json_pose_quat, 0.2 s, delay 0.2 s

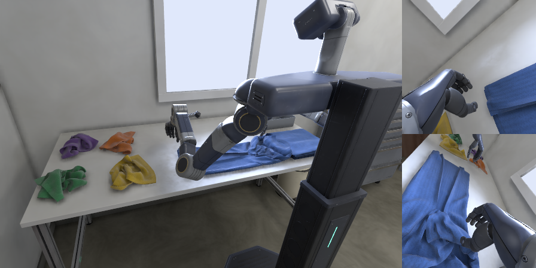R 499 -140 904, 1 2 -100, 44 90 2, 38, tips 15 20 124, 21 73 125, 4 73 126, -13 74 122, -28 76 109. L 571 335 910, 3 0 -100, -100 0 -3, 35, tips 15 -22 124, 21 -71 125, 4 -72 126, -12 -72 122, -28 -74 109. Base. Camera -480 598 1491, 83 -32 -46, -34 -94 4
{"right": {"position": [0.499, -0.140, 0.904], "rotation": [0.002, 0.226, 0.974, 0.010], "gripper": 0.038, "thumb": [0.015, 0.020, 0.124], "index": [0.021, 0.073, 0.125], "middle": [0.004, 0.073, 0.126], "ring": [-0.013, 0.074, 0.122], "little": [-0.028, 0.076, 0.109]}, "left": {"position": [0.571, 0.335, 0.910], "rotation": [0.012, -0.707, 0.707, -0.010], "gripper": 0.035, "thumb": [0.015, -0.022, 0.124], "index": [0.021, -0.071, 0.125], "middle": [0.004, -0.072, 0.126], "ring": [-0.012, -0.072, 0.122], "little": [-0.028, -0.074, 0.109]}, "base": [0.000, 0.000, 0.000]}

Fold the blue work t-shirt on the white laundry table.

{"right": {"position": [0.479, -0.140, 0.896], "rotation": [-0.001, 0.371, 0.929, 0.006]}, "left": {"gripper": 0.034, "index": [0.021, -0.072, 0.125]}}
